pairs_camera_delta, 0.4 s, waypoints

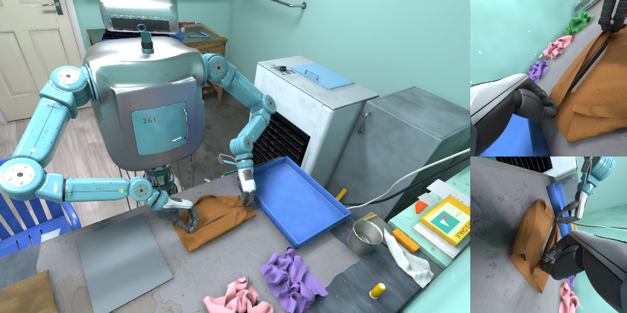R -159 244 904, 22 94 26, 87 -31 39, 0, tips 15 44 122, 21 54 125, 5 55 125. L 39 179 1024, -3 86 50, -35 -48 81, 0, tips 13 -41 125, 21 -47 125, 5 -50 127. Base. Camera 814, 9 -77 -64

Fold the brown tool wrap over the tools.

R: position x=-4 y=+3 z=-1 rotation rx=-0.4 ry=+0.1 rz=+0.2 grip=+6 thumb thumb_x=+0 thumb_y=-9 thumb_z=+2 index index_x=+0 index_y=+4 index_z=+0 middle middle_x=-1 middle_y=+3 middle_z=+0 | L: position x=-7 y=-1 z=+4 rotation rx=-0.5 ry=+0.1 rz=-0.5 grip=+1 thumb thumb_x=+2 thumb_y=+0 thumb_z=+0 index index_x=+0 index_y=-5 index_z=+1 middle middle_x=-2 middle_y=-3 middle_z=-1 | base forward=+0 left=+0 turn_left=+0.0
